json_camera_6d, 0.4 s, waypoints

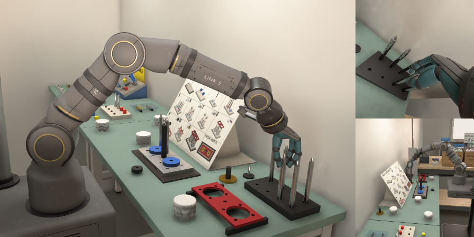R 274 114 918, -3 96 28, 94 -7 33, 14, tips 13 26 105, 21 53 106, 5 52 106. Base. Camera 1340, 3 -96 -29
{"arm": {"position": [0.274, 0.114, 0.918], "rotation": [-0.335, -0.276, 0.901, 0.942, -0.068, 0.329], "gripper": 0.014, "thumb": [0.013, 0.026, 0.105], "index": [0.021, 0.053, 0.106], "middle": [0.005, 0.052, 0.106]}, "base": [0.000, 0.000, 0.000]}

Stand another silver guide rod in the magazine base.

{"arm": {"position": [0.274, 0.113, 0.918], "rotation": [-0.335, -0.275, 0.901, 0.942, -0.068, 0.329], "gripper": 0.000, "thumb": [0.013, 0.028, 0.104], "index": [0.020, 0.043, 0.105], "middle": [0.005, 0.047, 0.105]}, "base": [0.000, 0.000, 0.000]}
